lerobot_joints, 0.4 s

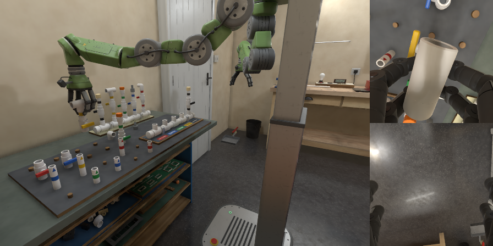R joints 62 -24 92 50 108 161 55, 262 -542 249, 0 -1 -100, 99 -16 0, 126, tips 18 -74 147, 18 74 147, -18 74 147, -18 -74 147. L joints 26 44 32 26 46 -128 -145, 616 459 225, 0 0 -100, 97 26 0, 16, tips 18 14 146, 18 -17 146, -18 -7 143, -18 7 143. Torso joints 788. Base. Camera -163 874 417, 52 -79 -31, -84 -54 -2
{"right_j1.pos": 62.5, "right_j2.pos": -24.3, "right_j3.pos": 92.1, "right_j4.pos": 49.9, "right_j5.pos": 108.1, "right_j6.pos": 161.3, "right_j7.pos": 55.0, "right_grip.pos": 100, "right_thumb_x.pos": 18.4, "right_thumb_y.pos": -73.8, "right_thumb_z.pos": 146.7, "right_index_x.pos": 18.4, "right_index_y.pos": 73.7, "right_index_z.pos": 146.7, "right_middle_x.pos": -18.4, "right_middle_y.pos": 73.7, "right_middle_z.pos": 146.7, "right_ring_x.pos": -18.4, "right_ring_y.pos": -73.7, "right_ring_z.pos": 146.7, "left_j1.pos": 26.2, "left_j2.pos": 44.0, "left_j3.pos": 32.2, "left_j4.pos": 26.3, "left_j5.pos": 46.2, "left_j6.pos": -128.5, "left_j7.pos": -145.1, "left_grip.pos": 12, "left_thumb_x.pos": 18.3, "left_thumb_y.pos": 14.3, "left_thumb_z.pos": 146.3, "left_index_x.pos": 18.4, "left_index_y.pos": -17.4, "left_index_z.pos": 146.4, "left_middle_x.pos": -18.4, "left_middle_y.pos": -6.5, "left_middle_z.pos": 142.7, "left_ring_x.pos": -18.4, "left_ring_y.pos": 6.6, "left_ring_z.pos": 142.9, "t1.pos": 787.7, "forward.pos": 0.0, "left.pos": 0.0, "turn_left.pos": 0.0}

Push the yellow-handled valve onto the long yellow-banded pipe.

{"right_j1.pos": 62.6, "right_j2.pos": -24.4, "right_j3.pos": 92.2, "right_j4.pos": 49.9, "right_j5.pos": 108.1, "right_j6.pos": 161.4, "right_j7.pos": 55.0, "right_grip.pos": 100, "right_thumb_x.pos": 18.4, "right_thumb_y.pos": -73.8, "right_thumb_z.pos": 146.7, "right_index_x.pos": 18.4, "right_index_y.pos": 73.6, "right_index_z.pos": 146.7, "right_middle_x.pos": -18.4, "right_middle_y.pos": 73.6, "right_middle_z.pos": 146.7, "right_ring_x.pos": -18.4, "right_ring_y.pos": -73.6, "right_ring_z.pos": 146.7, "left_j1.pos": 31.7, "left_j2.pos": 30.8, "left_j3.pos": 43.8, "left_j4.pos": 31.6, "left_j5.pos": 50.6, "left_j6.pos": -135.1, "left_j7.pos": -146.2, "left_grip.pos": 1, "left_thumb_x.pos": 18.3, "left_thumb_y.pos": 4.9, "left_thumb_z.pos": 142.7, "left_index_x.pos": 18.4, "left_index_y.pos": -3.4, "left_index_z.pos": 141.5, "left_middle_x.pos": -18.4, "left_middle_y.pos": -2.7, "left_middle_z.pos": 141.0, "left_ring_x.pos": -18.4, "left_ring_y.pos": 2.8, "left_ring_z.pos": 141.1, "t1.pos": 787.8, "forward.pos": 0.0, "left.pos": 0.0, "turn_left.pos": 0.0}
